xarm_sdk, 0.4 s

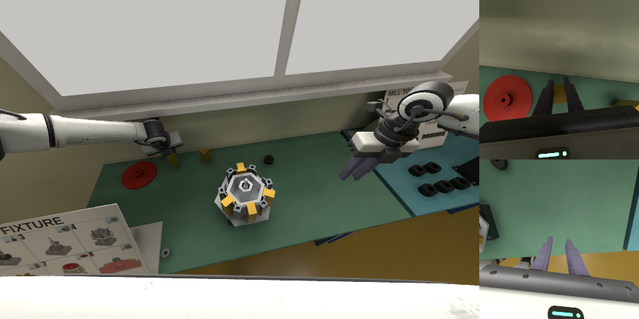R 423 -345 177, 0 0 -100, 0 -100 0, 31. L 613 323 57, 44 23 -87, 46 -89 0, 24. Base. Head 1 52. Camera 146 2 607, 62 1 -79, 2 -100 0
right.set_servo_cartesian([423.2, -345.0, 177.0, 179.8, 0.1, 0.1])
right.set_gripper_position(203)
left.set_servo_cartesian([613.0, 323.2, 57.0, -179.7, -29.9, 27.1])
left.set_gripper_position(157)
base.move(0.0, 0.0, 0.0)
head.move(0.9, 51.9)

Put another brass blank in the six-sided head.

right.set_servo_cartesian([422.7, -345.2, 177.3, 179.9, 0.1, 0.1])
left.set_servo_cartesian([575.8, 279.7, 101.0, -179.6, -29.8, 34.5])
left.set_gripper_position(0)
